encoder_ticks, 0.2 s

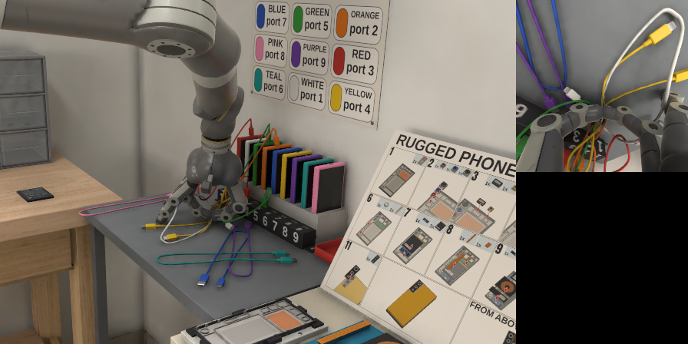R joints 57 91 64 91 107 -57 113, 667 -81 13, 19 19 -96, -44 89 9, 0, tips 0 -10 159, 30 103 173, 0 7 162, -30 105 172. Torso joints 912. Base. Camera -263 -810 473, 80 53 -29, 56 -83 4
2693,3086,2777,3083,3263,1402,3331,0,0,-10,159,30,103,173,0,7,162,-30,105,172,912,0,0,2048

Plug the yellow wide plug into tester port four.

2691,3085,2776,3082,3259,1402,3333,0,0,-3,154,30,97,175,0,-5,154,-30,108,170,912,0,0,2048
